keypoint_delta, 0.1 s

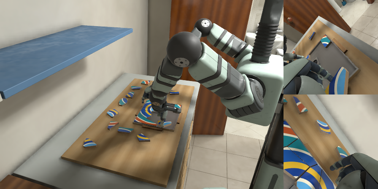R 46 576 1026, 1 100 0, -97 0 26, 47, tips 12 -1 104, 13 80 106, 6 36 61, -8 34 54. L 99 564 816, 0 100 -4, -26 -4 -97, 24, tips 12 -14 104, 12 -64 105, 5 -38 53, -8 -36 47. Base. Camera 639, 0 46 89, 100 0 0

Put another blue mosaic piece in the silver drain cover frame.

R524489531501500501500500497t500500500i500500500m500500500r500500500 L502499556496500510498500477t502486497i502514497m500500500r500500500 B500500500
